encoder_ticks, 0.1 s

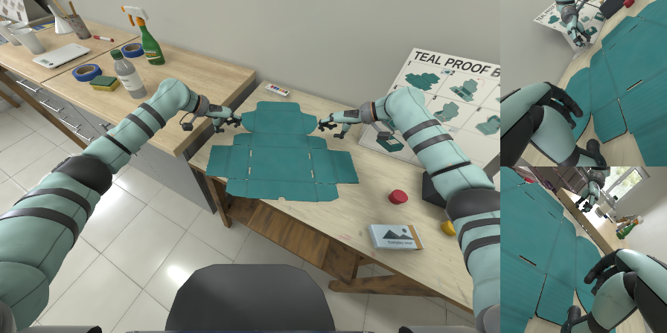R joints 47 50 -22 72 123 -84 -36, 582 -264 51, 8 22 -97, 36 90 23, 22, tips 13 15 91, 14 61 92, 5 37 62. L joints 63 34 -40 67 114 -72 -31, 603 69 51, 5 -22 -97, -23 94 -23, 22, tips 13 -15 91, 14 -62 92, 5 -37 62. Torso joints 231. Base. Head 0 48. Camera 144 -1 503, 56 0 -83, 0 -100 0
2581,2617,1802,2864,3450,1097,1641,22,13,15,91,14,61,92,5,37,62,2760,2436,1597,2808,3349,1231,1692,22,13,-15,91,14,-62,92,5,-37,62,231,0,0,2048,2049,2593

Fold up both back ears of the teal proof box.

2566,2598,1803,2845,3428,1115,1608,17,14,18,90,14,57,92,5,37,62,2743,2418,1599,2786,3331,1249,1659,16,14,-18,90,14,-57,92,5,-37,62,231,0,0,2048,2049,2593
